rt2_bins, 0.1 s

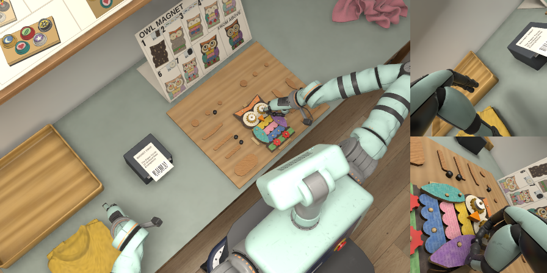R 380 -297 28, 3 2 -100, 80 59 3, 4, tips 14 27 90, 15 48 91, 5 37 53. L 400 335 190, -1 0 -100, -100 0 1, 81, tips 13 10 103, 18 -89 104, 3 -90 105. Base. Camera 76 344 1431, 27 -27 -93, -67 -74 2

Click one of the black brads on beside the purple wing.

0 129 128 130 128 128 128 255 128 128 128 128 128 128 128 128 128 128 128 128 128 128 128 0 128 128 128 128 128 128 128 128 128 128 128 128
